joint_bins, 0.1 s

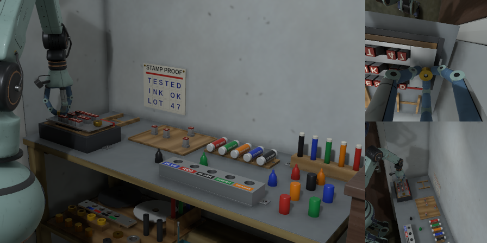R joints -45 24 111 -11 39 -25, 307 323 82, 0 0 -100, 21 98 0, 21, tips 0 -19 146, 15 10 146, -15 10 146. Torso joints 239. Base. Camera -409 -1071 517, 65 70 -29, 74 -68 1

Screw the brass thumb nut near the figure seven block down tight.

128 128 128 128 128 170 11 128 125 129 131 130 130 125 130 130 128 128 128 128
